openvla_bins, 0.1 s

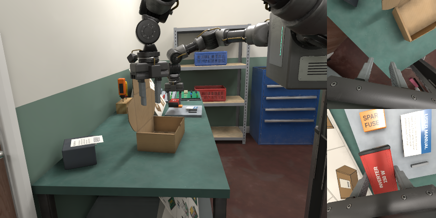R 68 -41 1461, 4 97 24, 98 1 -19, 58. L -41 -27 749, 3 97 25, 85 -16 50, 40. Base. Camera 396, -4 -97 -24

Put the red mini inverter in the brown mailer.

127 123 113 128 130 129 115 128 128 128 128 128 128 93 128 128 128
